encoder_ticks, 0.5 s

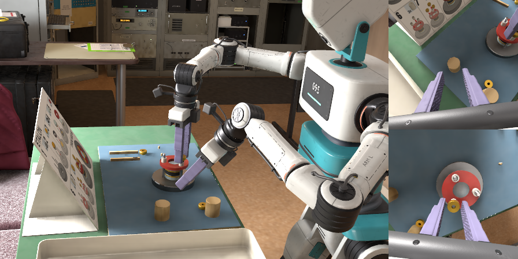R joints 94 28 -93 90 -86 88 92, 493 -113 115, 0 0 -100, -50 -87 0, 35. L joints 67 46 -63 120 -118 77 34, 509 105 151, 47 -33 -82, -57 -82 0, 41. Torso joints 357. Base. Camera 690 1236 766, -16 -91 -38, -99 14 7
3119,2363,984,3068,1064,3055,3091,35,2815,2573,1329,3412,703,2919,2433,41,357,0,0,2048

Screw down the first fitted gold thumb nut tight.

3111,2365,993,3071,1056,3059,2389,35,2813,2573,1328,3412,702,2918,2433,41,357,0,0,2048
